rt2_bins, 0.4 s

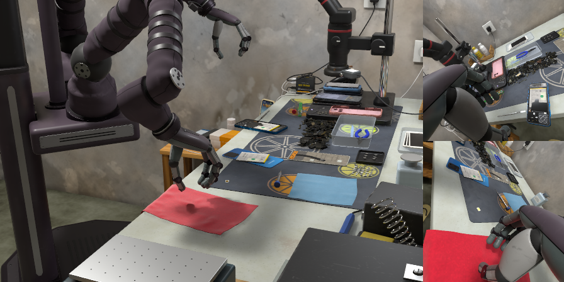R 194 -681 46, 3 0 -100, 99 10 3, 34, tips 15 17 140, 21 66 141, 4 66 140, -12 67 136, -27 70 121. L 511 -154 226, 10 -9 -99, -90 41 -13, 48, tips 15 -10 140, 21 -72 141, 4 -73 141, -12 -73 136, -27 -77 121. Camera -153 -1778 564, 32 88 -34, 94 -35 -3

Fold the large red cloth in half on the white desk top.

0 170 97 132 127 132 183 180 128 128 128 128 128 128 128 128 128 128 128 128 128 128 128 105 106 108 119 113 76 168 128 126 128 128 133 127 128 131 128 128 129 128 128 130 128
